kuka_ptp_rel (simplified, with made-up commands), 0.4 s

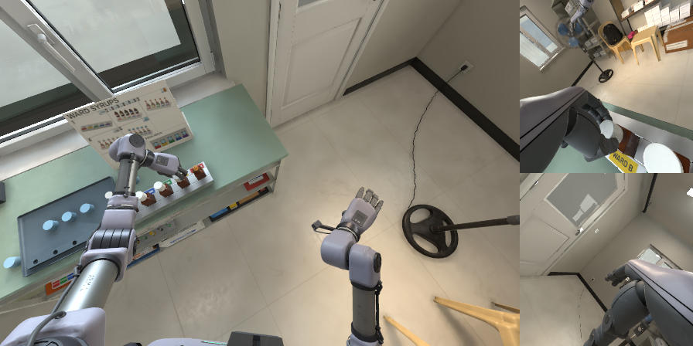R joints -26 7 135 139 58 -140, 390 -304 244, 37 -38 -85, 75 -42 52, 96, tips 15 -12 123, 26 105 124, 5 106 125, -16 106 122, -40 102 103. L joints 22 27 68 62 -97 -96, 469 385 130, 1 0 -100, -1 100 0, 25, tips 16 -26 124, 22 -67 125, 5 -67 125, -12 -41 57, -27 -39 53. Torso joints 609. Base. Camera 216 6 916, 36 4 -93, 10 -99 0

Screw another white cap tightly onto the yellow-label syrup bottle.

L: PTP_REL {A1 -0.10, A2 0.10, A3 0.40, A4 0.14, A5 -0.15, A6 0.28}
L: GRIP(28.3)
L: SET_thumb({thumb_x 3.0, thumb_y 22.7, thumb_z 7.2})
L: SET_index({index_x 1.1, index_y -12.8, index_z 3.1})
L: SET_middle({middle_x 0.0, middle_y -12.1, middle_z 4.3})
L: SET_little({little_x -0.3, little_y 0.0, little_z -0.1})
